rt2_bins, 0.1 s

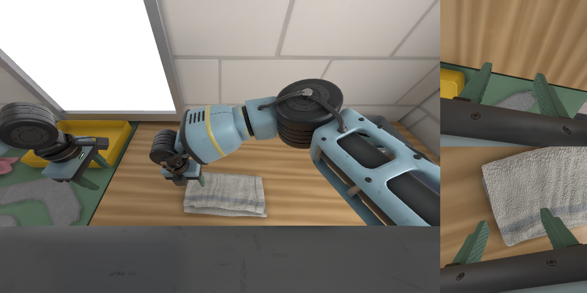R 376 103 873, -1 -14 -99, -7 -99 14, 73. L 358 365 965, -1 1 -100, -100 0 1, 60. Base. Head 0 52. Camera 155 0 1370, 62 0 -79, 0 -100 0

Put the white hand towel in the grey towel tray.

0 127 128 119 128 128 128 86 128 128 128 128 128 128 116 128 128 128 128 128
